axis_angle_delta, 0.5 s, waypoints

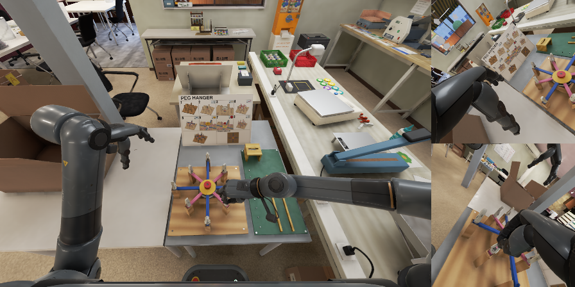R 372 -48 149, 6 21 -98, 24 94 22, 0, tips 16 41 122, 24 50 123, 6 60 125, -14 43 56. L 460 254 342, -1 1 -100, -94 34 1, 96, tips 17 13 122, 29 -106 123, 6 -107 125, -18 -107 121. Base. Head 0 49. Camera 129 0 755, 66 0 -75, 0 -100 0

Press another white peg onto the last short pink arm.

right position: 0.0 0.0 0.1; rotation: -0.43 0.86 0.29 0.1; thumb: 0.3 1.5 -0.6; index: 0.0 -0.6 -0.2; middle: 0.0 -1.1 -0.4; ring: 0.0 -0.1 0.0
left position: 0.0 -0.1 0.1; rotation: 0.37 -0.57 0.73 0.4
base: 0.0 0.0 0.0
